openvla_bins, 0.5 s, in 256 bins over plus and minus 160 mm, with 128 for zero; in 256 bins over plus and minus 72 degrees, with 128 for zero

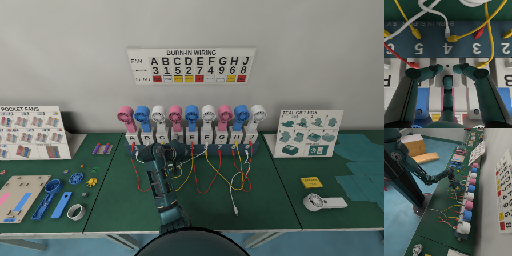R -75 77 775, -1 -20 98, -87 -49 -10, 24, tips 0 -21 152, 17 10 152, -17 10 152. Base. Head 0 46. Camera 757, 0 -70 -72

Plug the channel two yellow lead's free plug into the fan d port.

128 136 117 129 127 133 51 128 126 128 129 129 128 126 129 128 128 128 128 128 128
